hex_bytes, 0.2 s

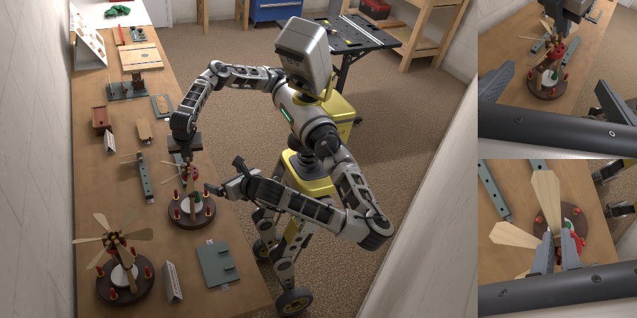R -135 843 934, 2 95 30, 99 -7 16, 11. L -5 764 763, -56 47 68, 77 0 63, 110. Base. Camera 1101, 3 67 74, 100 -5 0

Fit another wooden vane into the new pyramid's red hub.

7F47FD843800800800FFF800800800800800800000800800800
